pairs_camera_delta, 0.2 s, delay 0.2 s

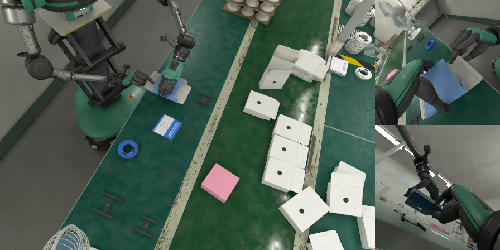R -173 -195 1227, 89 45 4, 25 -42 -87, 7, tips 15 31 124, 15 62 125, 6 44 75, -9 40 66, -21 39 59. L -94 -191 1223, -13 53 84, 47 -71 52, 96, tips 15 18 119, 21 -110 122, 4 -108 124, -13 -109 120, -28 -103 103. Base. Camera 1039, 6 -50 -86

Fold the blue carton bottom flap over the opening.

R: position x=+8 y=-6 z=+18 rotation rx=+1.3 ry=-2.9 rz=+1.5 grip=-1 thumb thumb_x=+0 thumb_y=+1 thumb_z=+0 index index_x=+0 index_y=+1 index_z=+0 middle middle_x=+0 middle_y=+0 middle_z=+0 ring ring_x=+0 ring_y=+0 ring_z=+0 little little_x=+0 little_y=+0 little_z=+0 | L: position x=-3 y=+21 z=+36 thumb thumb_x=+0 thumb_y=-3 thumb_z=+1 index index_x=+0 index_y=+9 index_z=+3 middle middle_x=+1 middle_y=+2 middle_z=+1 ring ring_x=+0 ring_y=+0 ring_z=+0 little little_x=+0 little_y=-1 little_z=+0 | base forward=+0 left=+0 turn_left=+0.0
